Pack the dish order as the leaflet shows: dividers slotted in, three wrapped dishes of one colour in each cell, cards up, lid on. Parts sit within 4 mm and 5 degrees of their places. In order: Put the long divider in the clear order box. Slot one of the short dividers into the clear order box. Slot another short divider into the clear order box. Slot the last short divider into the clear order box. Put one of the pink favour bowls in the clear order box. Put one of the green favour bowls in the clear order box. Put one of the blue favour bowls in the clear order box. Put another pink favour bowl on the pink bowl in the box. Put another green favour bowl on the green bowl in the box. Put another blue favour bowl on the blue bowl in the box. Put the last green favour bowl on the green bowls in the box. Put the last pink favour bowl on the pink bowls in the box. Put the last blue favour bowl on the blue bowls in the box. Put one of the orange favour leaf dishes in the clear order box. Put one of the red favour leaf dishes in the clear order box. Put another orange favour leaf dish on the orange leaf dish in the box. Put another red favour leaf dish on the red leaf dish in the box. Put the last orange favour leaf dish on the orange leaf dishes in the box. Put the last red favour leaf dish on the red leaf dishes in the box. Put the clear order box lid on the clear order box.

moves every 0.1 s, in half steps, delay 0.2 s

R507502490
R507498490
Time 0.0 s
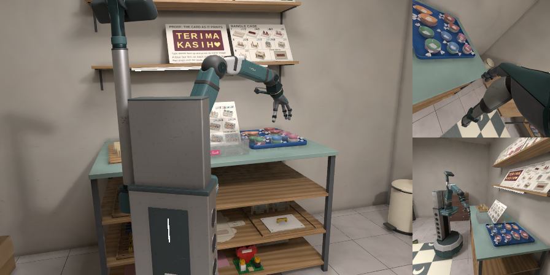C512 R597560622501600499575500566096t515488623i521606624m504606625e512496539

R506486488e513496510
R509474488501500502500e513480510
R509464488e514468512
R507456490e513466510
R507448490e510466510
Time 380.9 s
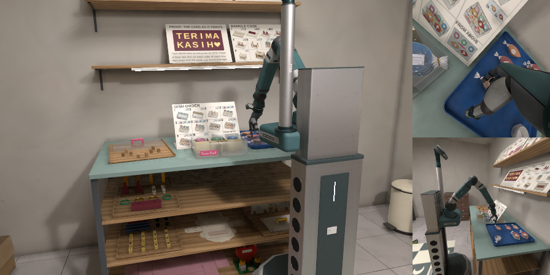C512 R577596700506593463480538590052t515502625i515592625m506544574e601470636

R491540515
R483520531
R483506543
R488500550
R496500551
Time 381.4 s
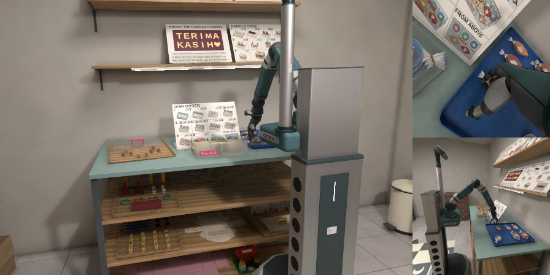C512 R575605704506592462480538590052t515502625i515592625m506544574e599477642

R505500549502500499500
R509500538
R509500521
R505490506
R501472494503500500500
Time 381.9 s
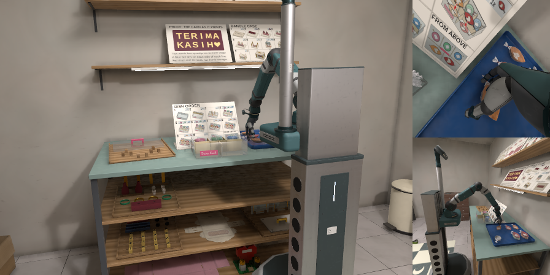C512 R574605717506592462480538590052t515502625i515592625m506544574e599484648

R507460492508504504500
R522462499518510507500
R535474503527514509500
R539484505531516511500
R540492507531516511500
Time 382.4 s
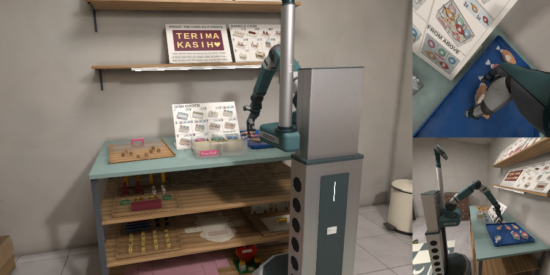C512 R575599718504594467481534592052t515502625i515592625m506544574e601478644

R539496508529516511500
R535498506525514509500
R527500502518510507500
R517500499511506504500
hold
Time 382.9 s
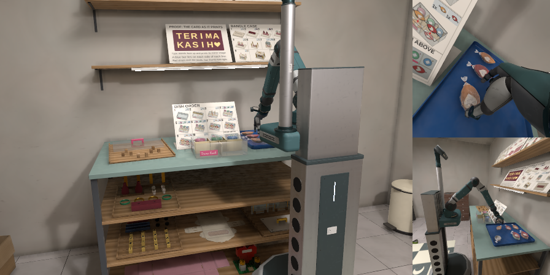C512 R585596722491599495495504600052t515502625i515592625m506544574e606472640

R504500499503500500500
hold
hold
R502508496500502503500
R502520493499508506500
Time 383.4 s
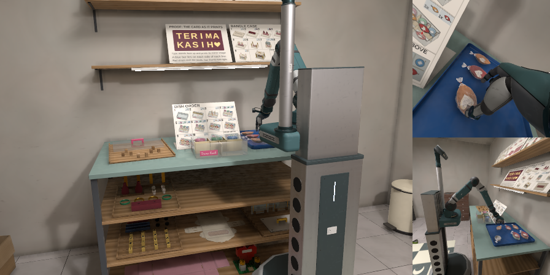C512 R587596723489599501497499600052t515502625i515592625m506544574e607472640

R501536492500510507500
R500548493500510507500
R498550494500506507500
R498540497
R498526497
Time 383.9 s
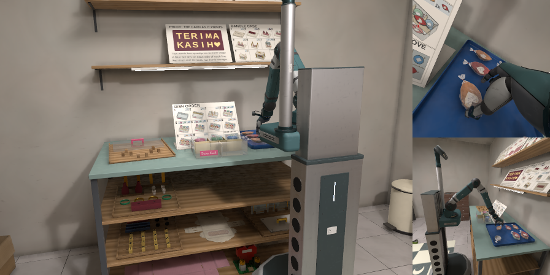C512 R587603722484599501503499600052t515502625i515592625m506544574e607476643

R500512497
hold
hold
Rt500503500i499494500
hold
Rt500503500i500495500
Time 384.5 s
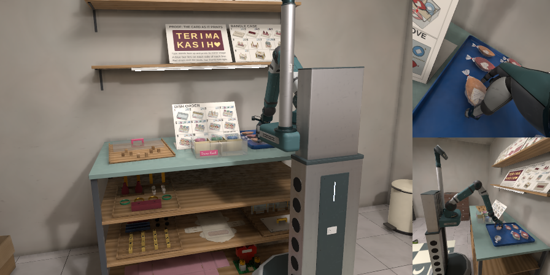C512 R586609721483598502505499600052t515502625i515592625m506544574e606480647

Rt500503500i500495500
Rt500503500i500495500
Rt500503500i500495500
Rt500503500i500495500
Rt500499500i500499500
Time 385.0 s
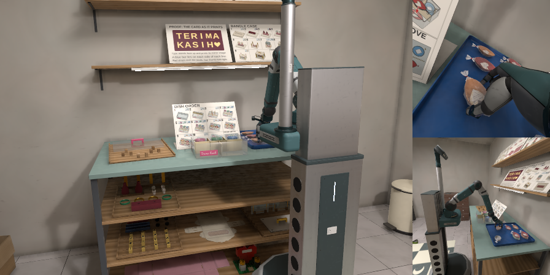C512 R586609721483598502504499600043t515506625i515584625m506544574e606480647

Rt500502500i500497500m500500498
Rm500500497
Rm500500497
Ri501497500m500500497
hold
Rt500503500
